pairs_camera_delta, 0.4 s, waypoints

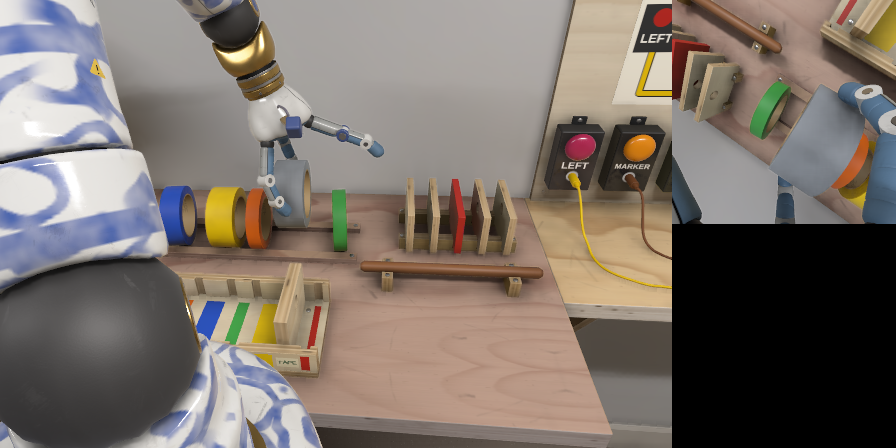R -38 -64 741, 38 78 50, -92 23 33, 142, tips 0 -112 126, 56 30 146, -58 36 145. Base. Camera 527, -4 -82 -58

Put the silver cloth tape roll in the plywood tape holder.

position x=-70 y=+19 z=-58 rotation rx=-0.5 ry=+0.5 rz=+0.4 grip=-11 thumb thumb_x=+0 thumb_y=+1 thumb_z=+0 index index_x=-16 index_y=-1 index_z=+0 middle middle_x=+17 middle_y=-5 middle_z=+1 | base forward=+0 left=+1 turn_left=+0.0
